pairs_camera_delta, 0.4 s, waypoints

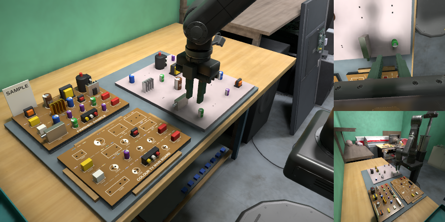R 80 -42 769, -1 80 60, 76 40 -52, 27. Camera 1291, 1 -80 -60

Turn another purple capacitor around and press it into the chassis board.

position x=+116 y=-55 z=+100 rotation rx=+0.3 ry=+0.1 rz=-0.2
